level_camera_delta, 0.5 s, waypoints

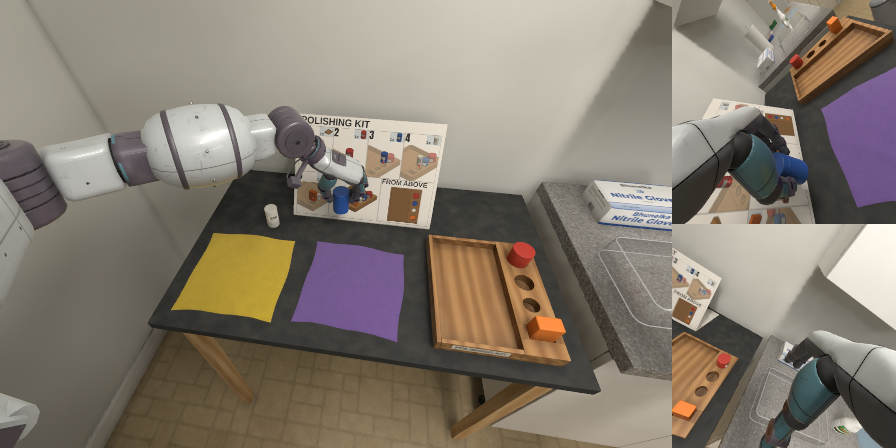R 614 293 277, 0 100 0, 24 0 97, 119, tips 21 -14 152, 30 130 154, 6 130 155. L 16 543 610, -3 96 27, -99 0 -11, 36, tips 21 -27 153, 30 -84 154, 6 -84 154. Base. Head 14 47. Camera 685, 0 73 68, 100 0 0

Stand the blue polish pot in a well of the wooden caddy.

R500500500500500500500 L679497420500509499485t501482496i499510497m500507497 B500500500
